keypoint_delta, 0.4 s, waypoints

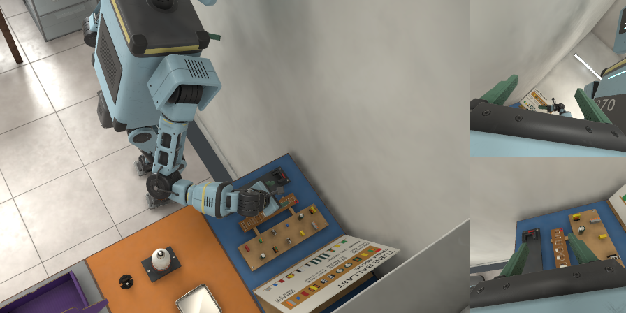R 349 1518 636, 62 64 46, 56 5 -83, 76. L 74 1434 1255, 70 -49 -52, -71 -54 -45, 110. Base. Camera 2464, 11 88 45, 99 -13 0

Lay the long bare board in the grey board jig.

R489553482507510488500502484 L500500500500500500500500500 B500500500
